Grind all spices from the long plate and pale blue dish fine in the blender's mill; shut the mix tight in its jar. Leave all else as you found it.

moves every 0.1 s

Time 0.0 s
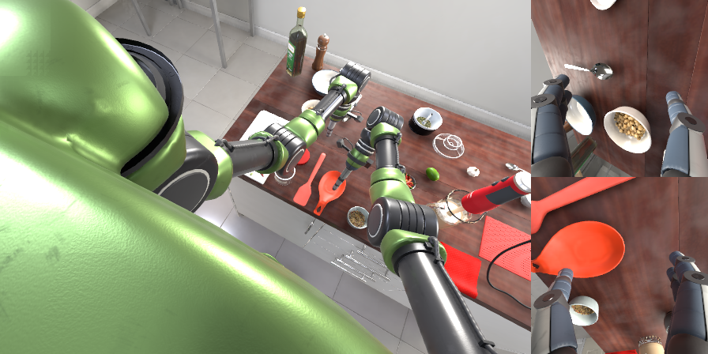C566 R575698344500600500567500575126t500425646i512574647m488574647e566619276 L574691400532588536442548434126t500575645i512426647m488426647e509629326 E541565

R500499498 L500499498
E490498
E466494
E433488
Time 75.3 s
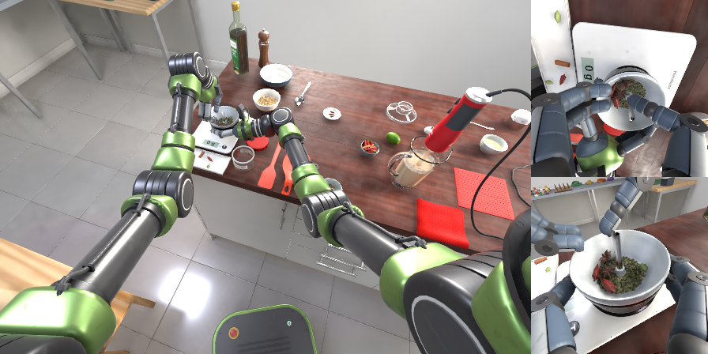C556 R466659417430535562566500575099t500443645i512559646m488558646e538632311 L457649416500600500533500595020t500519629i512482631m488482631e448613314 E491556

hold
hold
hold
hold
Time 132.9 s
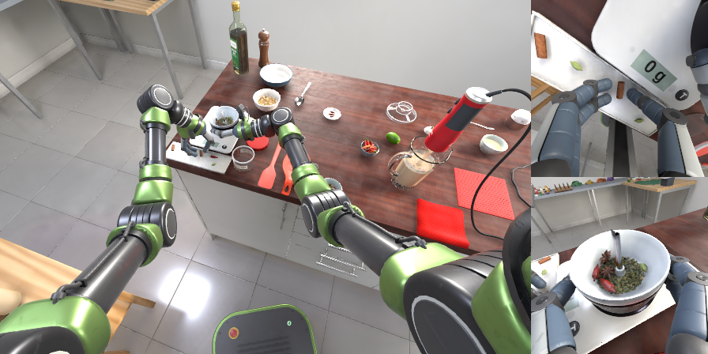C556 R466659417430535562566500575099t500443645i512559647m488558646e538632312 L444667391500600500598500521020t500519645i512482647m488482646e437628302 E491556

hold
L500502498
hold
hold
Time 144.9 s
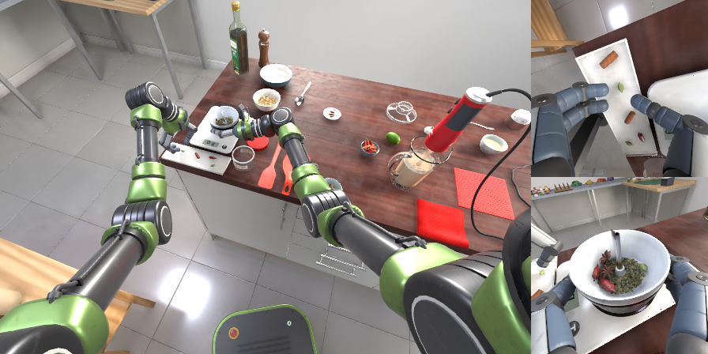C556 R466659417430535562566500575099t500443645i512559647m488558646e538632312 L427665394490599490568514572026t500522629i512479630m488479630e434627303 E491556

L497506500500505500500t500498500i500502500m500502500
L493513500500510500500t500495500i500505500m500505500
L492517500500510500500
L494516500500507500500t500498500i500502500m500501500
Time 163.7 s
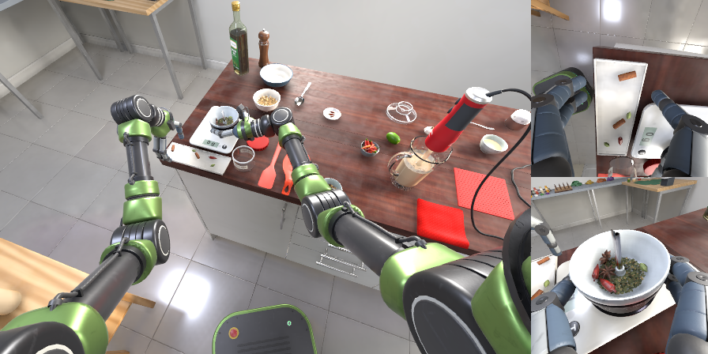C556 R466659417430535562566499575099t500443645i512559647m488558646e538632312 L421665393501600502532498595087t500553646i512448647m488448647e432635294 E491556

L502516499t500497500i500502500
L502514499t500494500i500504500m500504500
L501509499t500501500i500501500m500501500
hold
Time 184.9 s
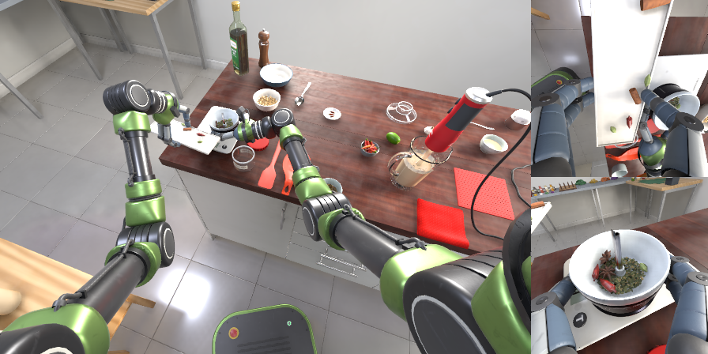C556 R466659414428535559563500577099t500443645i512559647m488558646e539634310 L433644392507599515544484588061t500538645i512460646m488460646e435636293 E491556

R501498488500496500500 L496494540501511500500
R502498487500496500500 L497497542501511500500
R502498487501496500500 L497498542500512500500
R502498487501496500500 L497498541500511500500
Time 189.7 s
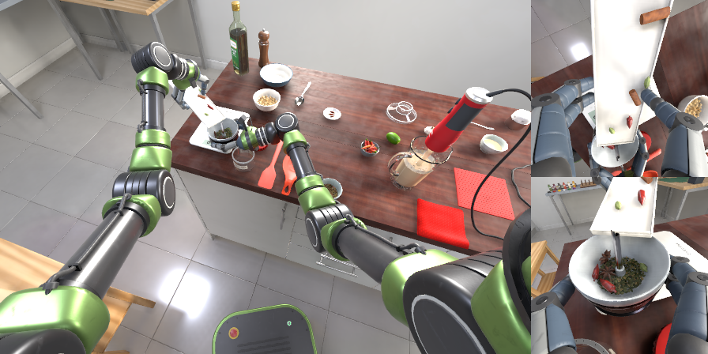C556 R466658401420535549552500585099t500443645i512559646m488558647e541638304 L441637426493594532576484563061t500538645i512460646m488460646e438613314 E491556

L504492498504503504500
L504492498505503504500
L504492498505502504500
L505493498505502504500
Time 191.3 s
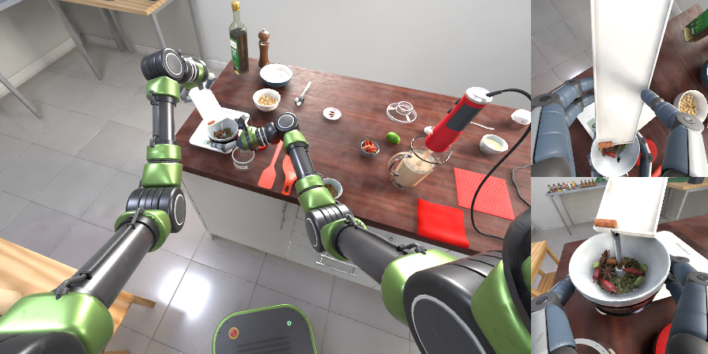C556 R466658401420535549552500585099t500443645i512559646m488558647e541638305 L445630425483584552585486551061t500538645i512460646m488460646e443621308 E491556

L505494496505503504500
L505494496505503503500
L505493496505502503500
L505493496505502503500
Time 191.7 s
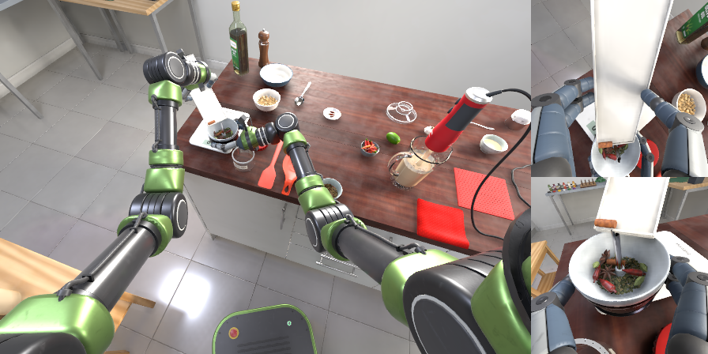C556 R466658401420535549552500585099t500443645i512559646m488558647e541638305 L447629425481580557587486548061t500538645i512460646m488460646e443624307 E491556

L504494496505502503500
L503495497
hold
hold
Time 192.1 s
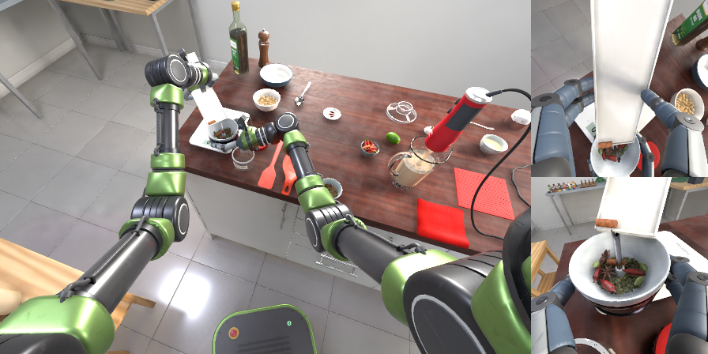C556 R466658401420535549552500585099t500443645i512559646m488558647e541638305 L448628424480578560588487546061t500538645i512460646m488460646e444625305 E491556

hold
hold
hold
hold
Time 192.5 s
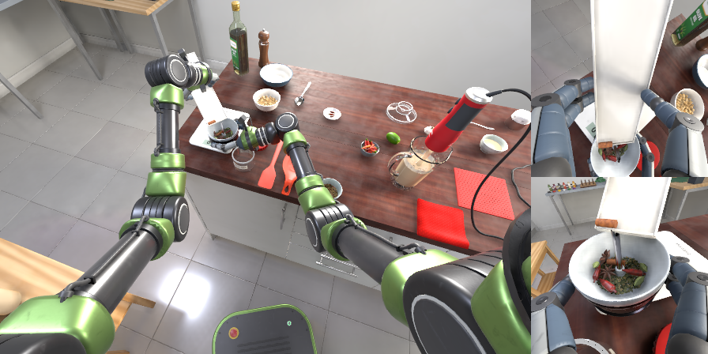C556 R466658401420535549552500585099t500443645i512559646m488558647e541638305 L448628424480578560588487546061t500538645i512460646m488460646e444625305 E491556

L500499499
hold
hold
L500498498
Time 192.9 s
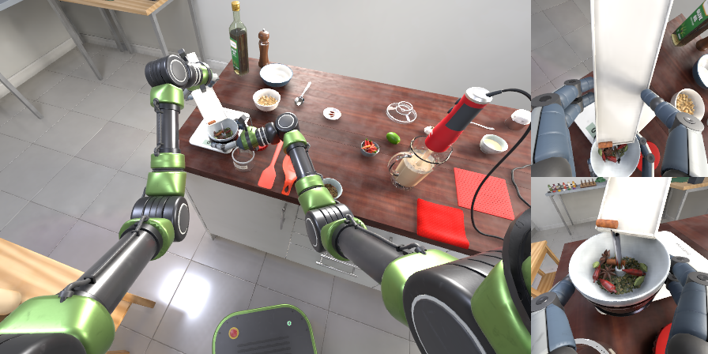C556 R466658401420535549552500585099t500443645i512559646m488558647e541638305 L448628425480578560588487546061t500538645i512460646m488460646e444625305 E491556

Ri500477501
hold
hold
hold
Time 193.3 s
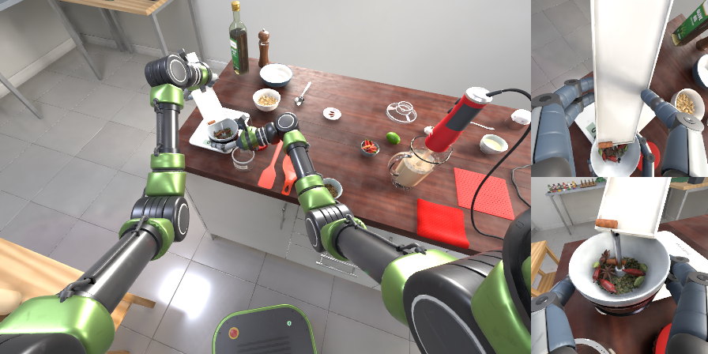C556 R466658401420535549552500585099t500443645i512559646m488558647e541638305 L448628424480578560588487546061t500538645i512460646m488460646e444625305 E491556

L503496497503501502500
L506493496506503504500
L511490494510505507500
L514489492513506509500
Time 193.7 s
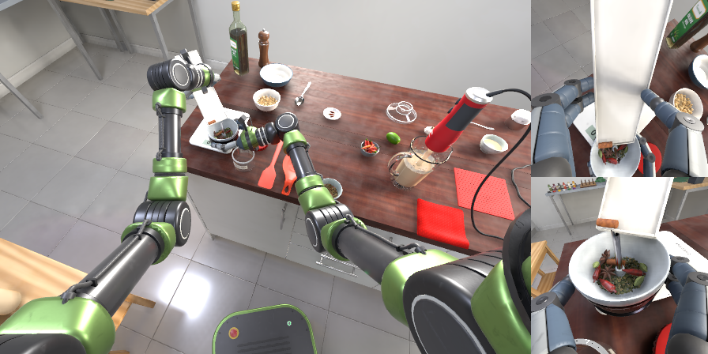C556 R466658401420535549552500585099t500443645i512559646m488558647e541638304 L449627424479574564589487543061t500538645i512460646m488460646e445627303 E491556

L517488490516507510500
L518488488518508510500
L518488486519508510500
L517489484519509510500
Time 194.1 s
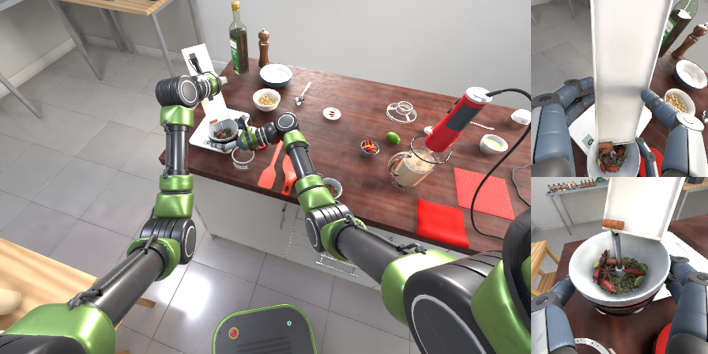C556 R466658401420535549552500585099t500443645i512559646m488558647e541638305 L455622421478556580594491532061t500538645i512460646m488460646e447634296 E491556

L516490482519509509500
L514491481520509509500
L512493480519508508500
L511495481519507507500
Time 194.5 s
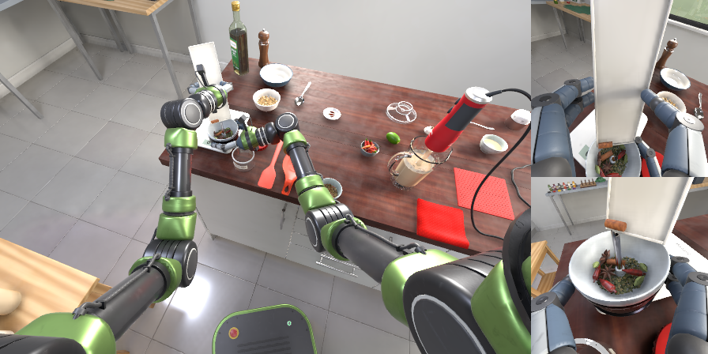C556 R466658402420535549552500585099t500443645i512559646m488558647e541638305 L460620416482535592598494521061t500538645i512460646m488460646e448642286 E491556

L509496482517507506500
L508497483516506506500
L506497485514506505500
L505498487511505504500
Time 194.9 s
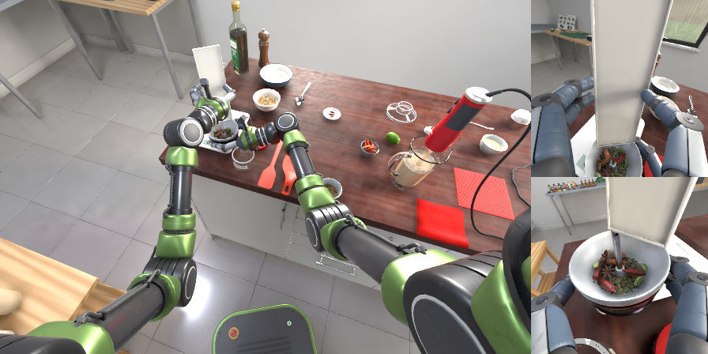C556 R466658402420535549552500585099t500443645i512559646m488558647e541638305 L462619411487518598599497513061t500538645i512460646m488460646e447647277 E491556

L503498491507503502500
hold
hold
hold
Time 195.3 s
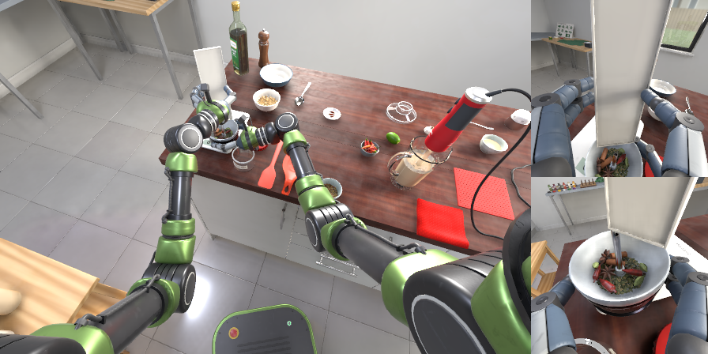C556 R466658402420535549552500585099t500443645i512559646m488558647e541638305 L463618410489513598599498512061t500538645i512460646m488460646e447648274 E491556

L500499499
hold
hold
L495496504494497497500
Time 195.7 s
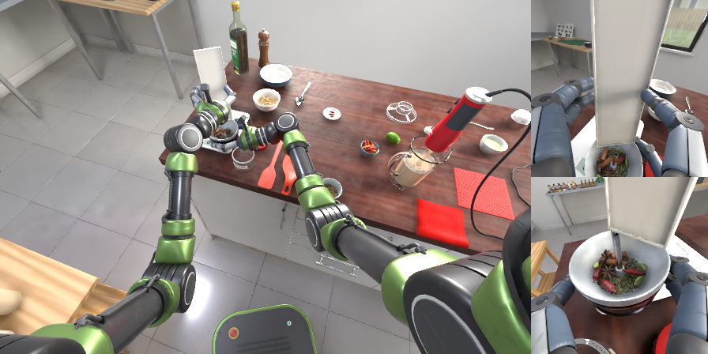C556 R466658402420535549552500585099t500443645i512559646m488558647e541638305 L463619410489514598599498512061t500538645i512460646m488460646e447648274 E491556

L490493511487494495500
L486491516481492492500
R502499499 L485491518479491492500
R507497501501502500500 L484493517478491491500
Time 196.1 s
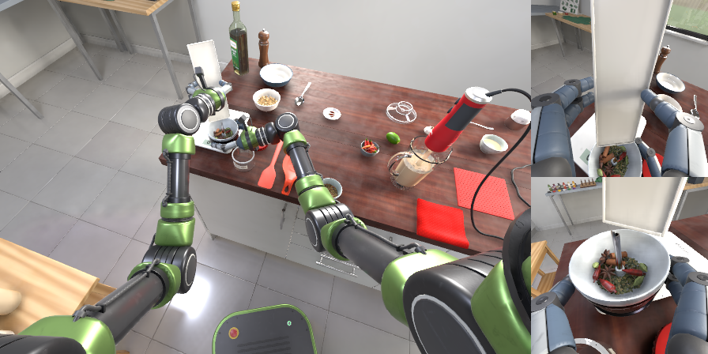C556 R467658402420535549552500585099t500443645i512559646m488558647e541638305 L458617415483534592598494521061t500538645i512460646m488460646e447643283 E491556

R514494502501504500500 L484494516479490491500
R519491504500505500500 L484496514479490490500
R522489505500506500500 L485498513479490489500
R523489505500507500500 L485501512480491488500
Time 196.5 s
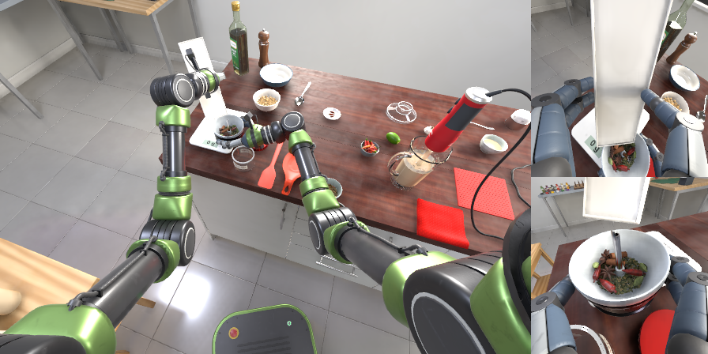C556 R472656403423535553557499582099t500443645i512559646m488558647e543640303 L453617420478557579594489533061t500538645i512460646m488460646e447635295 E491556

R525490506500507500500 L484504511480491488500
R526490505500508500500 L484507508481490488500
R529489505501509500500 L484509504482489488500
R531488505501511500500 L485511497483488487500
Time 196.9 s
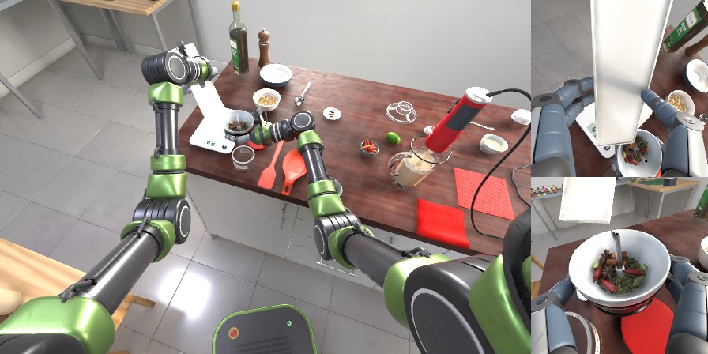C556 R481653406428535560564499577099t500443645i512559646m488558647e546642300 L448621423479575562588486546061t500538645i512460646m488460646e445626304 E491556

R533488505500512501500 L485513491485487487500
R534487505500512501500 L485517483486486486500
R535487505500512500500 L486520477488485486500
R535487505501513500500 L486522472489483486500
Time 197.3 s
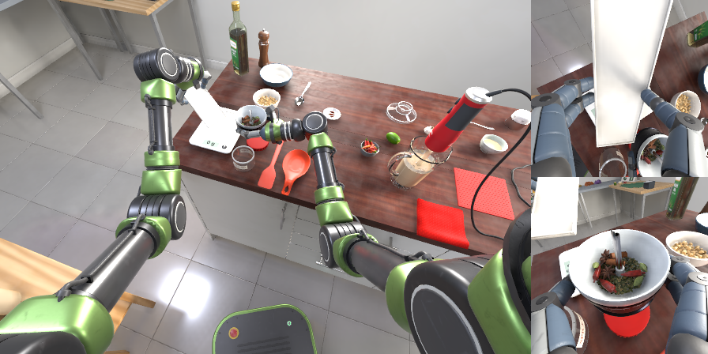C556 R492650408437535569574500567099t500443645i512559646m488558647e549644296 L443627417484587547576481562061t500538645i512460646m488460646e442625306 E491556

R533488505500512500500 L486523469489482486500
R524491503500509500500 L486523468489482486500
L486524468489482486500
L486523468490482486500
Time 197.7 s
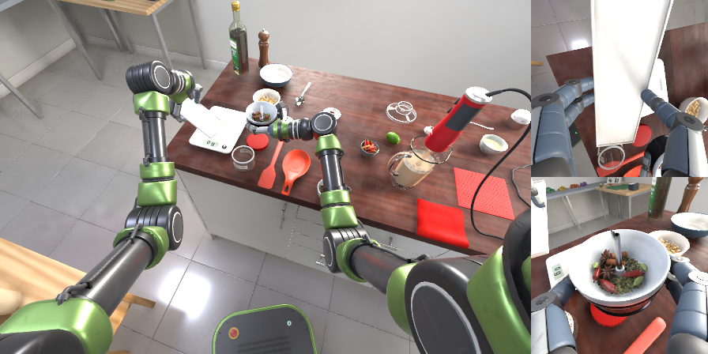C556 R500647409444535575580500560099t500443645i512559646m488558647e551646294 L439635408490594533559479578061t500538645i512460646m488460646e440629301 E491556

L486524468490483486500
L488525468490483486500
L490526468491485487500
L493528468492487489500
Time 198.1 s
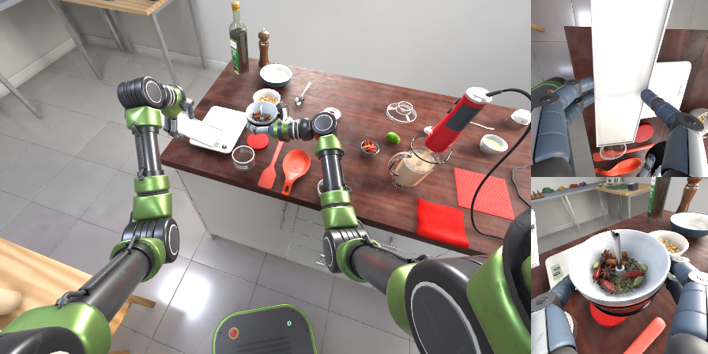C556 R500647409444535575580500560099t500443645i512559646m488558647e551646293 L435644397500598521540481589061t500538645i512460646m488460646e438634295 E491556

L498531468494490492500
L503534468495493494500
L508537469
L510537473
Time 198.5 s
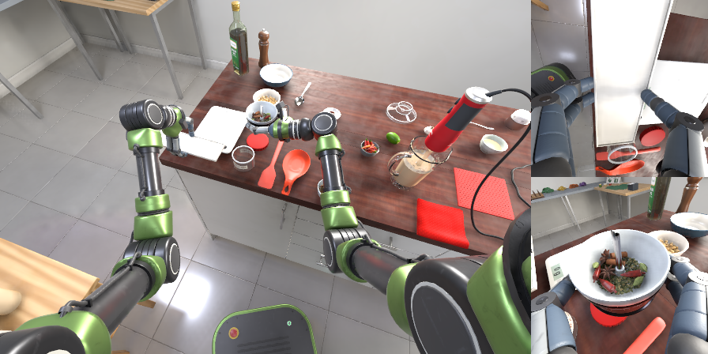C556 R500647410444535575580500560099t500443645i512559646m488558647e551646293 L436656387505599516532483593061t500538645i512460646m488460646e438641286 E491556

L510534479500499500500
L507529486
L504524492
L502518496
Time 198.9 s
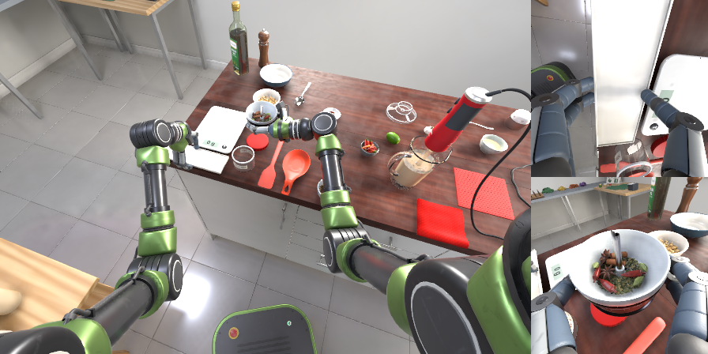C556 R500647410444535575580500560099t500443645i512559646m488558647e551646294 L438666383504599516532483593061t500538645i512460646m488460646e439646278 E491556

L501513498
L501507499
L500504499
L500502498
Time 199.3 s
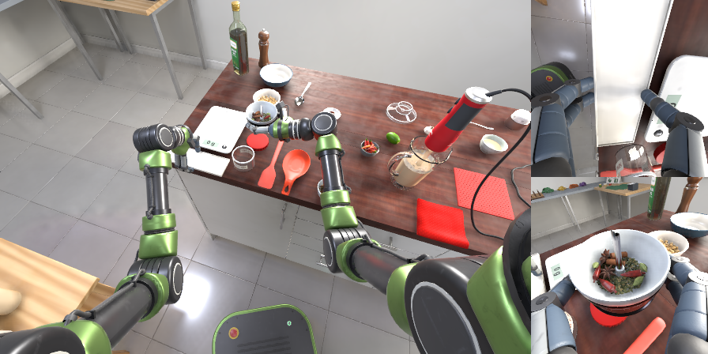C556 R500647410444535575580500560099t500443645i512559646m488558647e551646294 L438669383504599516532483593061t500538645i512460646m488460646e440647277 E491556

hold
hold
hold
hold
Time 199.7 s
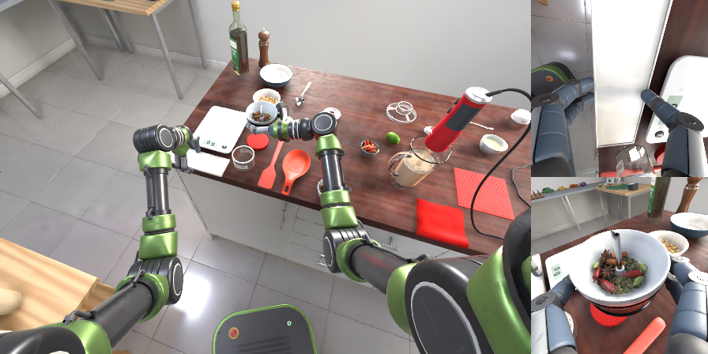C556 R500647410444535575580500560099t500443645i512559646m488558647e551646294 L438669383504599516532483593061t500538645i512460646m488460646e440647277 E491556

L500499499t500483497i500513499m500513499
L500500499t500493499i500506500m500506500
Lt500501500i500499500m500499500
Lt500502500i500498500m500498500
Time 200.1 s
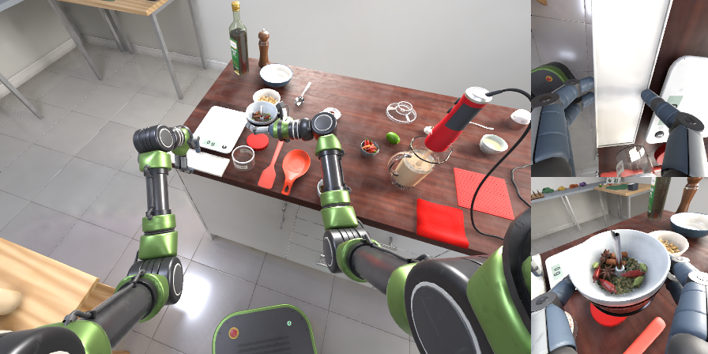C556 R500647410444535575580500560099t500443645i512559646m488558647e551646294 L438669383504599516532483593063t500539645i512459647m488459647e440647277 E491556

Lt500503500i500497500m500497500
Lt500505500i500496500m500496500
Lt500508500
Lt500508500
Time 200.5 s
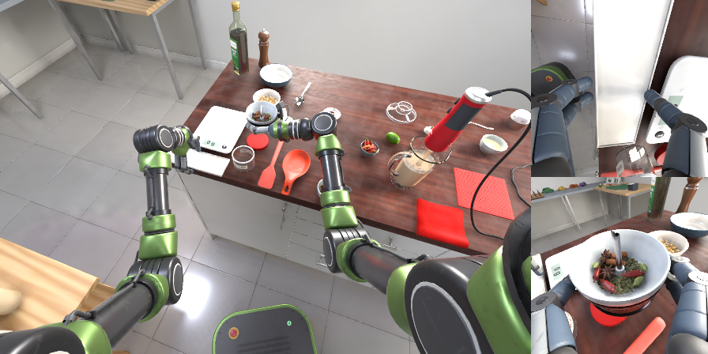C556 R500647410444535575580500560099t500443645i512559646m488558647e551646294 L438670383504599516532483593072t500545645i512456647m488456647e440647277 E491556

Lt500506500
Lt500503500
Lt500499500
hold
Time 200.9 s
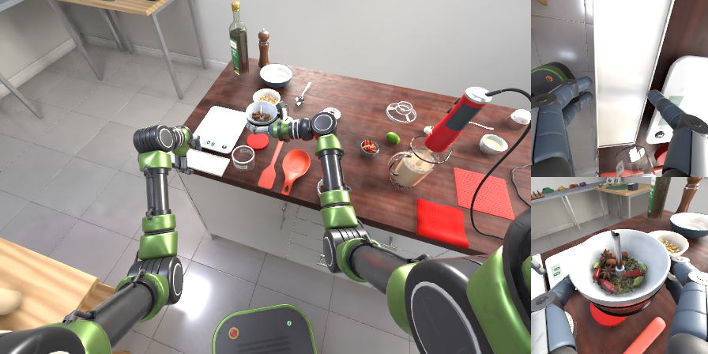C556 R500647410444535575580500560099t500443645i512559646m488558647e551646294 L438670383504599516532483593076t500548645i512455647m488455647e440647277 E491556

hold
hold
Ri500476501m500474501
hold
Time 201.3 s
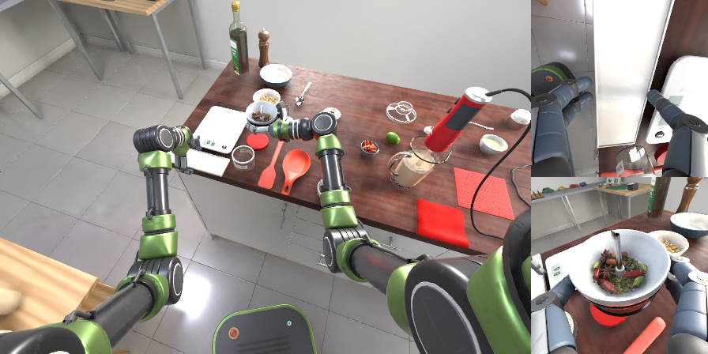C556 R500647410444535575580500560099t500443645i512559646m488558647e551646294 L438670383504599516532483593075t500547645i512455647m488455647e440647277 E491556

hold
hold
hold
hold
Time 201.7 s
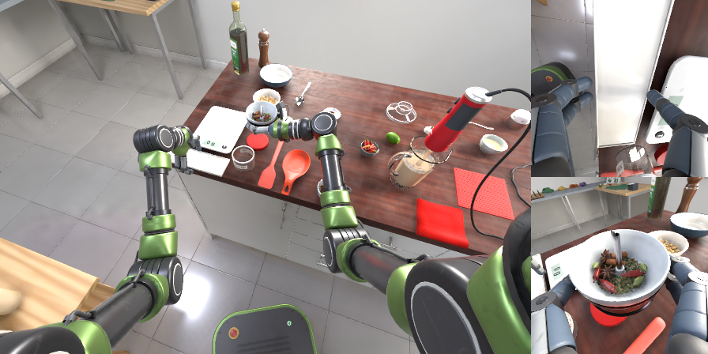C556 R500647410444535575580500560099t500443645i512559646m488558647e551646294 L438670383504599516532483593075t500547645i512455647m488455647e440647277 E491556

hold
L500487499
R501496496 L500474498
R503486482 L500465496499501499500
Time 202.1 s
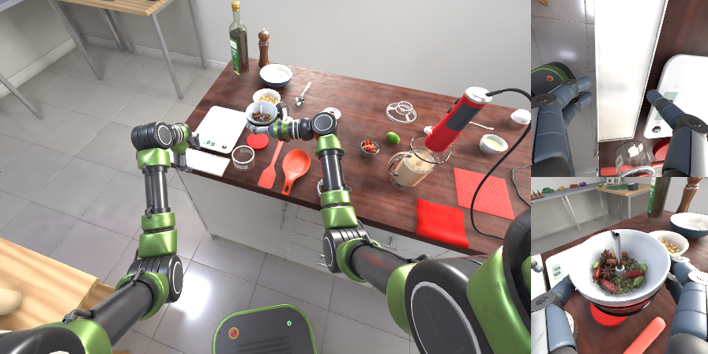C556 R500647409444535575580500560099t500443645i512559646m488558647e551646294 L438665383504599516532483593075t500547645i512455647m488455647e440646277 E491556

R506475465 L500464493497502497500
R508465452 L500468488494505494500
R509461446 L500472483491507491500
R510460445 L499476478488509488500
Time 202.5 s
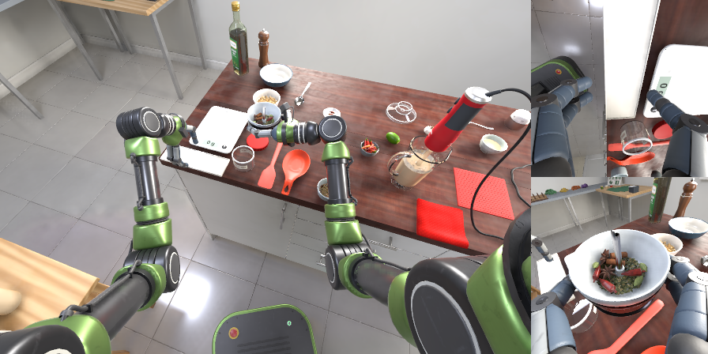C556 R502637395444535575580500560099t500443645i512559646m488558647e552650285 L438655379512599509536487593075t500547645i512455647m488455647e438644282 E491556

R510460445 L500480476486510486500
R510461445 L499481475485511486500
R509460444 L500482474485512485500
R509460444 L500481473485512485500
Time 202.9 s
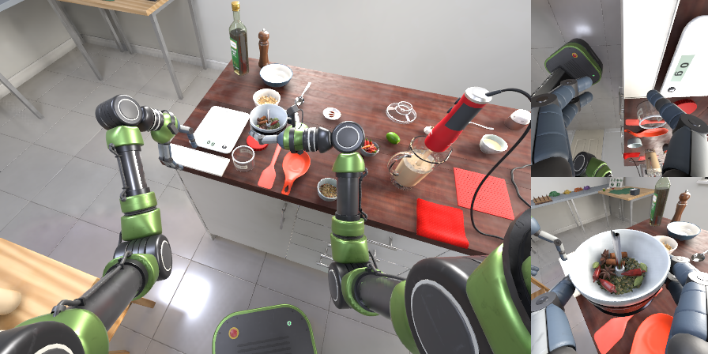C556 R506624378444535575580500560099t500443645i512559646m488558647e553653276 L439649371527596491546496589075t500547645i512455647m488455647e433640287 E491556

R509462447 L500483474486511486500
R507472461 L500487481490508490500
R504484478
hold
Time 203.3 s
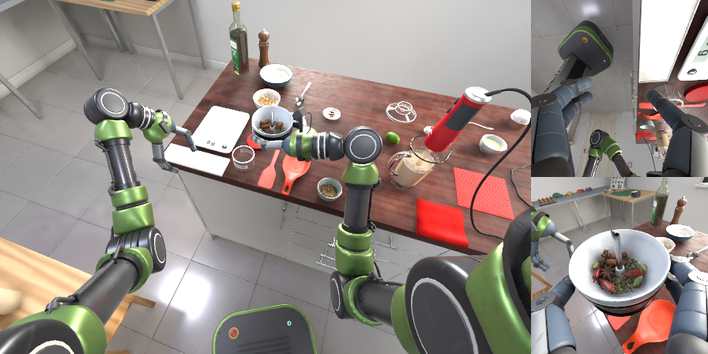C556 R507616366444535575580499560099t500443645i512559646m488558647e554654271 L439645366536591478553500585075t500547645i512455647m488455647e430638290 E491556

hold
hold
hold
L500499498 B500499499
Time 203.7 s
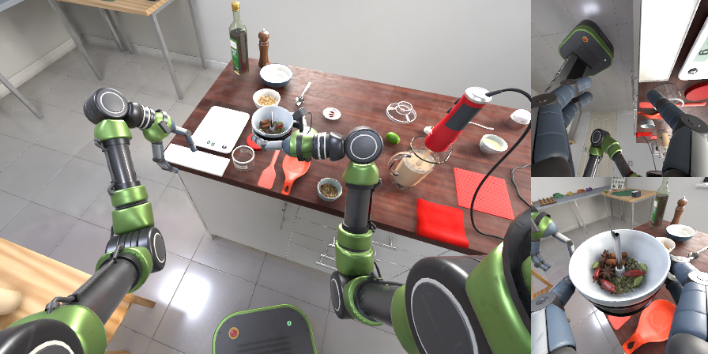C556 R507616366444535575580500560099t500443645i512559646m488558647e554654271 L439645365536591478553500585075t500547645i512455647m488455647e429637290 E491556

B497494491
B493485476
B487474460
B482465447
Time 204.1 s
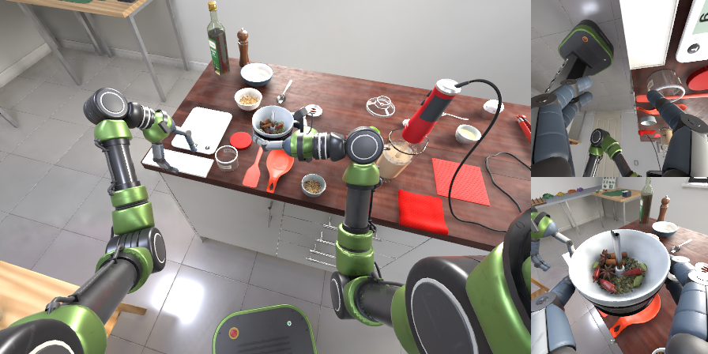C557 R511617365446536576581499559099t500442645i512559646m488558647e554656270 L442647365536590477554500584075t500547645i512455647m488455647e430639289 E492556

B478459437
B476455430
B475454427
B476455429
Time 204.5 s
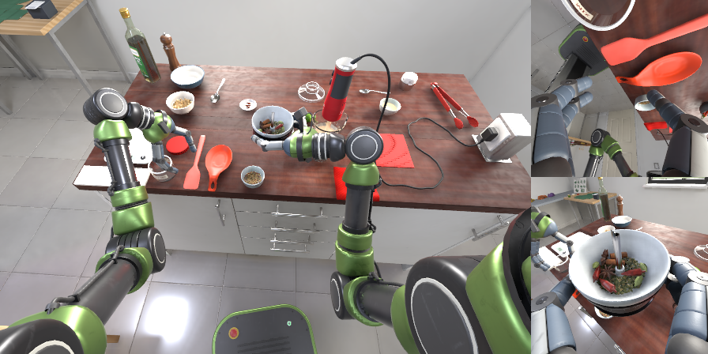C556 R511617369445535576581500558099t500443645i512559646m488558647e551655275 L442646370535591477554500584075t500547645i512455647m488455647e427638293 E491556

B478458434
B481464442
B485471454
B490481469
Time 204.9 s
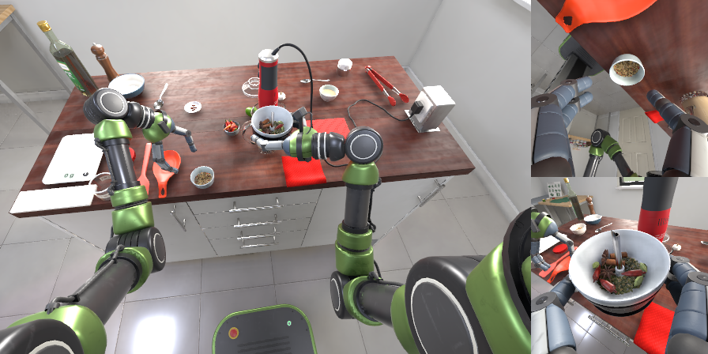C556 R507617365444535575580500560099t500443645i512559646m488558647e551655271 L438646365535591478553500585075t500547645i512455647m488455647e426639289 E491556

B496491486
hold
hold
hold
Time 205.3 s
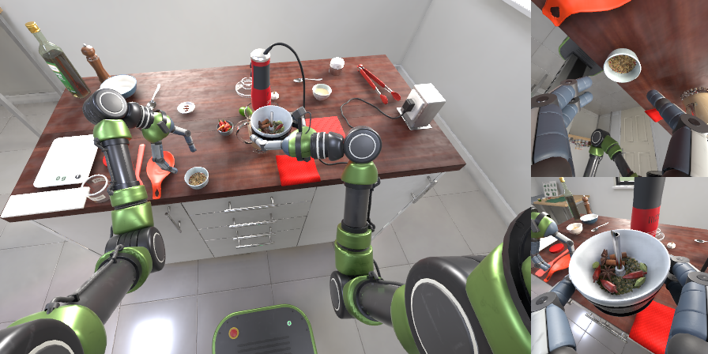C556 R505616366444535575580499560099t500443645i512559646m488558647e553654271 L437646365536590478552500585075t500547645i512455647m488455647e429637290 E491556

hold
hold
hold
hold
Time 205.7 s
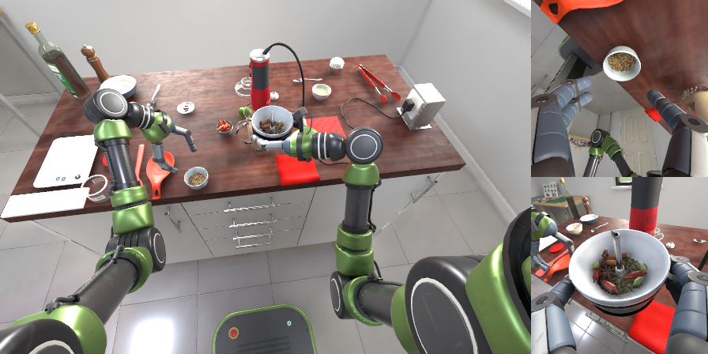C556 R506616366444535575580500560099t500443645i512559646m488558647e552654271 L438645365536591478553500585075t500547645i512455647m488455647e428638290 E491556

hold
hold
L501519500t500507500i500492500m500492500
L502534501t500515500i500484500m500484500
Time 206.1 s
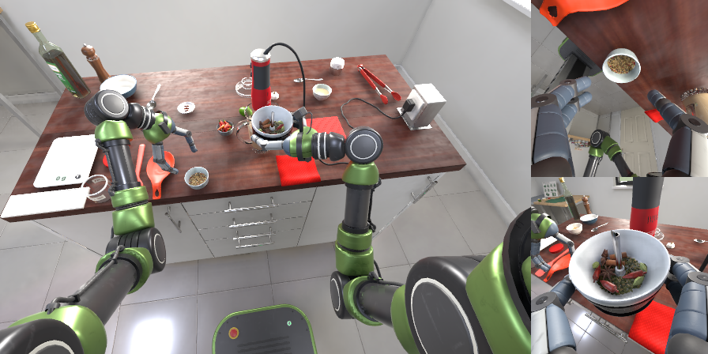C556 R506616366444535575580500560099t500443645i512559646m488558647e553654271 L438648365536591478553500585081t500550645i512452647m488452647e429638289 E491556

L503535500
Lt500509500
hold
hold
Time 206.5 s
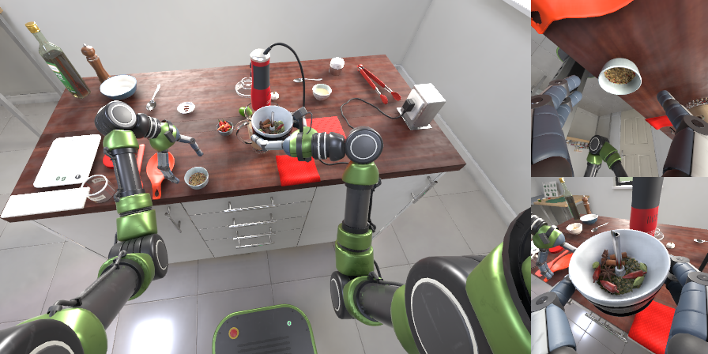C556 R506616366444535575580500560099t500443645i512559646m488558647e553654271 L438655366536591478553500585105t500562645i512440647m488440647e430640287 E491556

L500500499
hold
hold
hold
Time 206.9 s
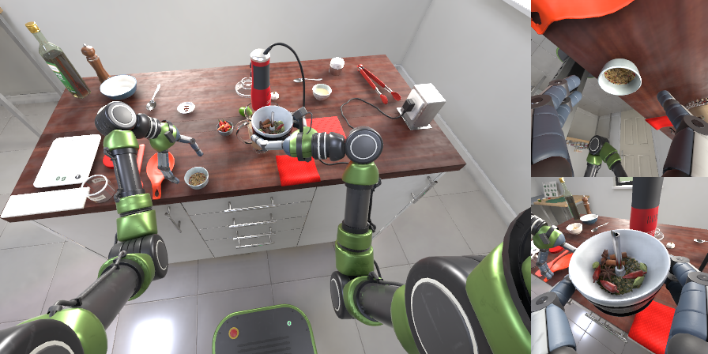C556 R506616366444535575580500560099t500443645i512559646m488558647e553654271 L438655366536591478553500585105t500562645i512440647m488440647e430640287 E491556

hold
L501499500
hold
hold
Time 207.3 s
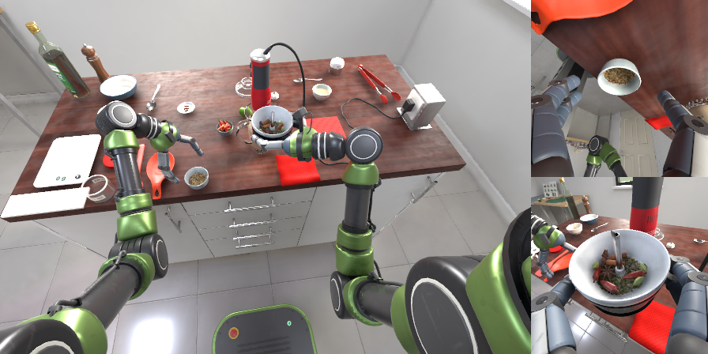C556 R506616366444535575580500560099t500443645i512559646m488558647e553654271 L438655366536591478553500585105t500562645i512440647m488440647e430640287 E491556

hold
hold
hold
hold
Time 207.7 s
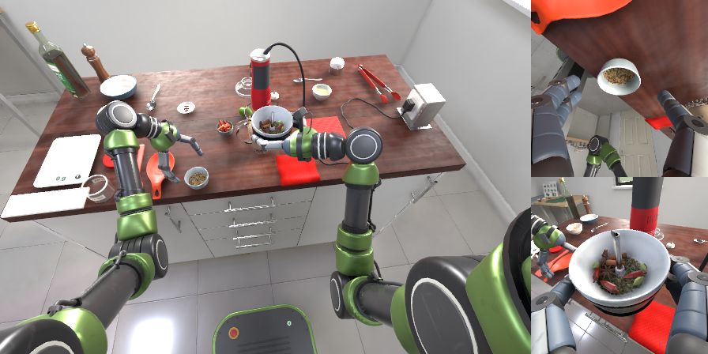C556 R506616366444535575580500560099t500443645i512559646m488558647e553654271 L438655366536591478553500585105t500562645i512440647m488440647e430640287 E491556

hold
hold
hold
hold
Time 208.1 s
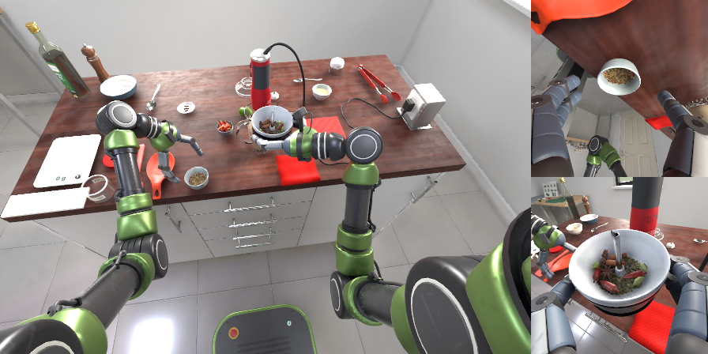C556 R506616366444535575580500560099t500443645i512559646m488558647e553654271 L438655366536591478553500585105t500562645i512440647m488440647e430640287 E491556

hold
hold
hold
Ri500475501m500475500
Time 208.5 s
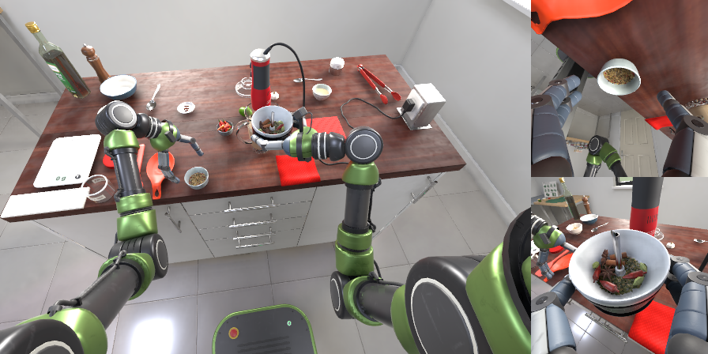C556 R506616366444535575580500560099t500443645i512559646m488558647e553654271 L438655366536591478553500585105t500562645i512440647m488440647e430640287 E491556

hold
hold
hold
hold
